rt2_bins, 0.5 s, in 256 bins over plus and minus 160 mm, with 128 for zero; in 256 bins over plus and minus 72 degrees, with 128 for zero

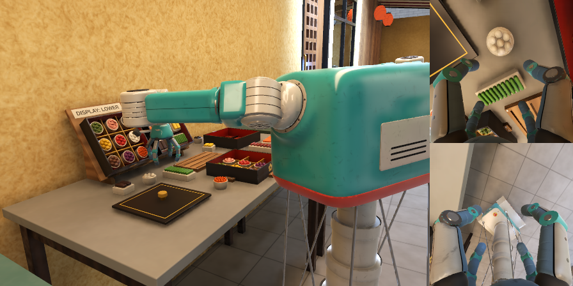R 356 -275 894, 0 -1 -100, -99 -10 0, 80, tips 0 -47 123, 47 0 123, 0 46 123, -46 0 123. L 539 364 867, 0 -1 -100, 71 71 -1, 88, tips 0 51 123, 51 0 123, 0 -51 123, -51 0 123. Base. Camera -535 688 1188, 87 -43 -24, -45 -89 -4

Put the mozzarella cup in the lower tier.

0 128 128 128 128 128 128 95 128 128 128 128 128 128 128 128 128 128 128 128 133 148 109 129 128 150 75 128 128 128 128 128 128 128 128 128 128 128 128 128 128 128
